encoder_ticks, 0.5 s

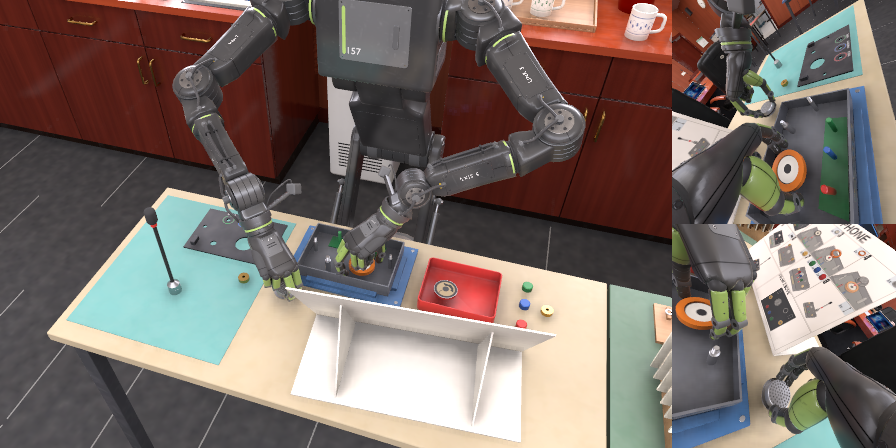R joints 67 26 -89 73 76 -39 -6, 567 -50 840, 0 0 -100, 61 79 0, 34, tips 15 21 124, 24 70 126, 6 69 126, -10 43 56, -22 41 51. L joints 68 42 -98 104 52 -37 24, 456 84 839, 1 1 -100, -62 78 0, 67, tips 15 -5 124, 24 -88 125, 6 -88 126, -10 -40 66, -21 -39 59. Torso joints 471. Base. Camera 1280 328 1789, -68 -25 -69, -32 95 -2
2812,2346,1039,2875,2918,1608,1981,34,15,21,124,24,70,126,6,69,126,-10,43,56,-22,41,51,2820,2529,931,3226,2644,1624,2318,67,15,-5,124,24,-88,125,6,-88,126,-10,-40,66,-21,-39,59,471,0,0,2048

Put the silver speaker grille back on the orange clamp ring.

2823,2352,1040,2892,2915,1596,1995,19,18,37,120,23,62,124,6,61,123,-10,43,56,-22,42,51,2873,2545,921,3265,2679,1601,2325,68,15,-5,124,24,-89,125,6,-88,126,-10,-40,66,-21,-39,59,472,0,0,2048
